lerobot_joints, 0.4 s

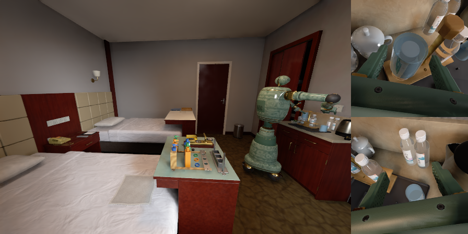R joints 93 76 -108 125 40 -31 -117, 506 -262 1049, 74 39 -54, 47 -88 1, 73. L joints 86 38 -107 113 28 -49 -89, 531 54 990, 68 -47 -57, -58 -82 0, 71. Torso joints 378. Base. Camera -1314 -1737 1342, -4 97 -23, 100 4 -1
{"right_j1.pos": 93.3, "right_j2.pos": 76.2, "right_j3.pos": -107.7, "right_j4.pos": 125.1, "right_j5.pos": 39.7, "right_j6.pos": -31.0, "right_j7.pos": -116.8, "right_grip.pos": 66, "left_j1.pos": 85.6, "left_j2.pos": 38.3, "left_j3.pos": -107.4, "left_j4.pos": 113.2, "left_j5.pos": 27.7, "left_j6.pos": -48.9, "left_j7.pos": -88.7, "left_grip.pos": 65, "t1.pos": 377.6, "forward.pos": 0.0, "left.pos": 0.0, "turn_left.pos": 0.0}

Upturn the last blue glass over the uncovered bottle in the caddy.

{"right_j1.pos": 74.1, "right_j2.pos": 68.2, "right_j3.pos": -103.8, "right_j4.pos": 119.4, "right_j5.pos": 10.8, "right_j6.pos": -37.3, "right_j7.pos": -89.1, "right_grip.pos": 66, "left_j1.pos": 80.3, "left_j2.pos": 48.9, "left_j3.pos": -105.6, "left_j4.pos": 131.8, "left_j5.pos": 19.5, "left_j6.pos": -61.6, "left_j7.pos": -80.7, "left_grip.pos": 65, "t1.pos": 378.9, "forward.pos": 0.0, "left.pos": 0.0, "turn_left.pos": 0.0}
